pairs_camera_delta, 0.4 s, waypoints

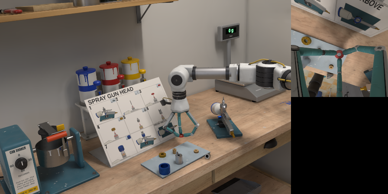R 161 192 1407, 8 94 33, 87 -23 44, 21, tips 0 -16 167, 15 9 168, -15 9 167. Base. Camera 1569, -8 -94 -33

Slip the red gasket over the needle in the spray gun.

position x=+14 y=-31 z=+0 rotation rx=+0.2 ry=+3.2 rz=+1.1 grip=-15 thumb thumb_x=+0 thumb_y=+4 thumb_z=-2 index index_x=-5 index_y=-3 index_z=-2 middle middle_x=+4 middle_y=-2 middle_z=-2 | base forward=+0 left=+0 turn_left=+0.0
